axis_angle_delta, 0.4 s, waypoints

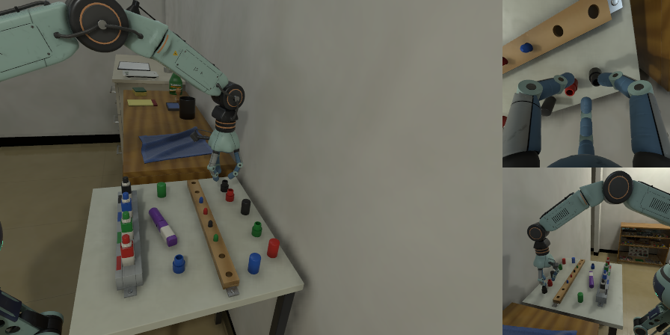R 618 156 72, 0 -1 -100, 80 60 -1, 39, tips 0 -28 147, 23 14 146, -24 14 146. Base. Camera 375 -611 519, 36 81 -46, 93 -35 11

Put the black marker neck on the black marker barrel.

position: 1.5 1.3 -1.0; rotation: 0.06 -0.15 0.99 3.0; gripper: 3.8; thumb: 0.0 0.0 -0.1; index: 0.0 0.0 0.0; middle: 0.0 0.0 0.0
base: 0.0 0.0 0.0
